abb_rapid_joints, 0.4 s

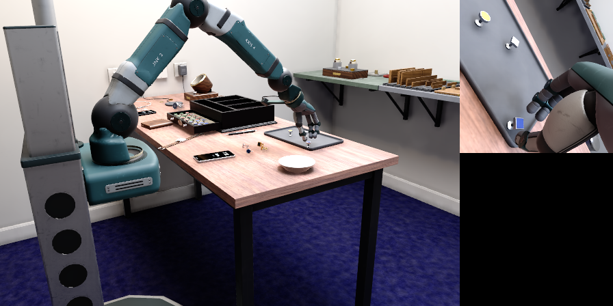R joints -4 35 97 8 -20, 692 49 47, 10 -20 -97, 94 35 2, 26, tips 15 26 124, 21 68 125, 4 67 125. Torso joints 469. Base. Camera -80 -1011 419, 39 87 -31, 91 -42 -3
MoveAbsJ [-4.2,34.7,97.4,8.0,-20.2], vmax, fine, tool0;
g_MoveTo 26.0;
Set_thumb [15.4,26.4,124.0];
Set_index [20.8,67.5,125.2];
Set_middle [4.1,67.2,124.9];
Set_torso [469.0];
Set_base [0.0,0.0,0.0];

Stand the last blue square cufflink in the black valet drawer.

MoveAbsJ [-4.3,36.9,97.1,6.0,-20.1], vmax, fine, tool0;
g_MoveTo 26.1;
Set_thumb [15.3,26.5,124.0];
Set_index [20.7,67.7,125.2];
Set_middle [4.1,67.3,124.9];
